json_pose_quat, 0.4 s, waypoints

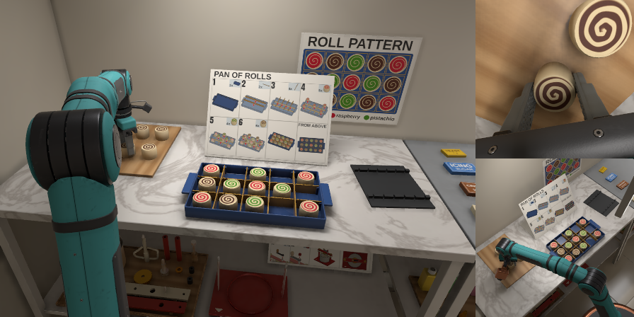R 801 216 39, 0 0 -100, -74 -67 0, 47. Base. Camera -149 -205 599, 85 4 -52, 6 -100 2
{"arm": {"position": [0.801, 0.216, 0.039], "rotation": [0.001, 0.914, -0.405, -0.001], "gripper": 0.047}, "base": [0.000, 0.000, 0.000]}

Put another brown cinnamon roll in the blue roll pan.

{"arm": {"position": [0.797, 0.209, 0.079], "rotation": [0.002, 0.915, -0.404, 0.001], "gripper": 0.043}}
